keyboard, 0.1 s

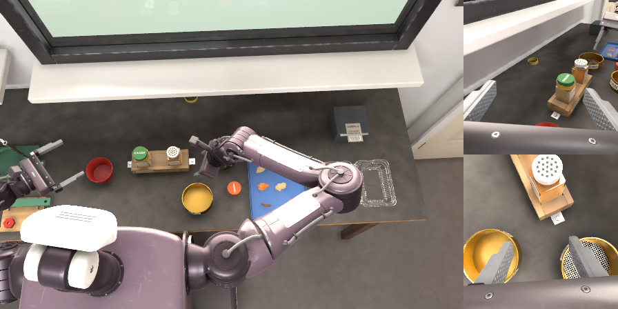R -96 1191 422, -43 89 13, 29 0 96, 70. L -487 1087 401, 74 25 62, 60 15 -78, 110. Base. Camera 1309, 0 93 36, 100 0 0

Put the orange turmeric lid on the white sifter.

R> d24 f9 s12 k2 l5
